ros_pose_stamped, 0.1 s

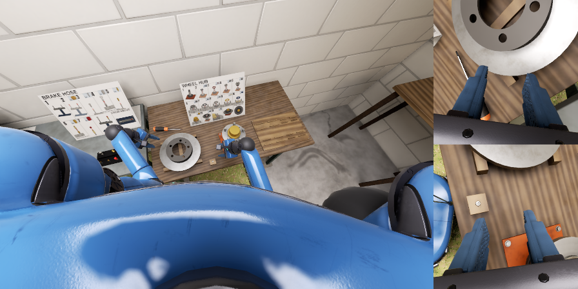R 389 8 144, 18 51 -84, 90 26 35, 44. L 411 397 146, 24 -38 -90, -77 49 -41, 44. Base. Camera 89 4 917, 40 3 -92, 8 -100 0
right_pose: {position: {x: 0.3894, y: 0.0084, z: 0.1437}, orientation: {x: -0.544, y: -0.790, z: -0.272, w: 0.075}}
right_gripper: {position: 0.0444}
left_pose: {position: {x: 0.4109, y: 0.3969, z: 0.1461}, orientation: {x: -0.453, y: 0.862, z: -0.228, w: 0.017}}
left_gripper: {position: 0.0444}
base: {forward: 0.0000, left: 0.0000, turn_left: 0.000}

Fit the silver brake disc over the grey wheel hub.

right_pose: {position: {x: 0.4001, y: 0.0386, z: 0.1234}, orientation: {x: -0.381, y: -0.872, z: -0.300, w: 0.068}}
left_pose: {position: {x: 0.4057, y: 0.4113, z: 0.1176}, orientation: {x: -0.292, y: 0.913, z: -0.285, w: 0.000}}
base: {forward: -0.0001, left: 0.0000, turn_left: 0.000}
